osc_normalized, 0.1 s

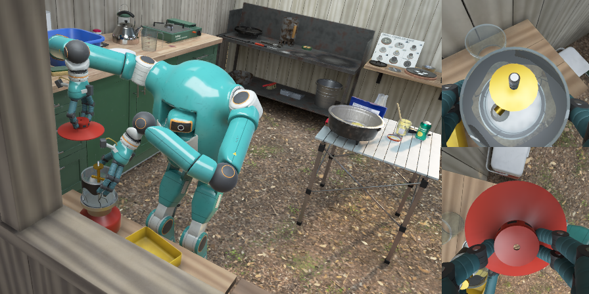R 443 -183 322, -1 -1 -100, -95 -30 1, 45, tips 0 -31 145, 12 31 146, -12 31 146. L 519 -24 192, 48 -34 -81, -57 -82 0, 104, tips 0 60 146, 12 -61 147, -12 -60 147. Base. Camera 1249 728 912, -79 -38 -48, -49 86 13

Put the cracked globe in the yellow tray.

[0.000, 0.000, 0.000, 0.000, 0.000, 0.000, 0.52, 0.000, 0.000, 0.000, 0.000, 0.000, 0.000, 0.000, 0.000, 0.000, 0.000, 0.000, 0.000, 0.000, 0.000, 0.000, -0.51, 0.000, -0.010, -0.002, 0.000, 0.016, -0.003, 0.000, -0.023, -0.001, 0.000, 0.000, 0.000]
